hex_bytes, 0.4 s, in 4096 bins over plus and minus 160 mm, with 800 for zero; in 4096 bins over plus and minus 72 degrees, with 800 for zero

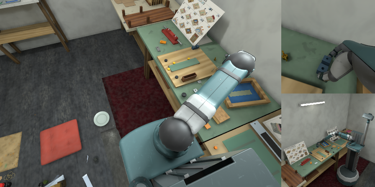R 654 765 656, -10 90 43, 97 0 23, 33, tips 15 13 124, 15 79 126, 6 44 68. Base. Camera 766, 0 87 50, 100 0 0

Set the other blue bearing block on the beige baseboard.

88F7F56E3800800800CF98008008008008008008008017DB800800800
